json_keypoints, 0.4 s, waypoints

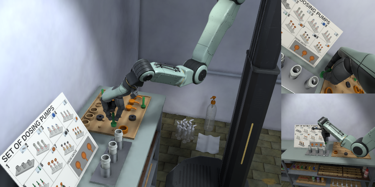R 537 436 162, 0 -1 -100, 100 -6 0, 0, tips 19 40 148, 22 65 151, 8 54 76, -14 51 67. Camera 267 1446 883, 13 -86 -50, -98 -17 4
{"arm": {"points": [536.9, 436.5, 281.9, 526.5, 436.2, 162.0, 546.8, 434.9, 161.9], "thumb": [18.9, 39.7, 148.4], "index": [22.0, 64.6, 150.7], "middle": [8.3, 53.7, 75.6], "ring": [-13.6, 51.4, 67.0]}}

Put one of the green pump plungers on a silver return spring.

{"arm": {"points": [523.5, 591.6, 289.2, 513.4, 592.0, 169.2, 533.4, 590.8, 169.2], "thumb": [21.1, 53.4, 144.5], "index": [24.3, 50.9, 145.8], "middle": [8.3, 52.9, 76.1], "ring": [-13.6, 51.0, 67.2]}}
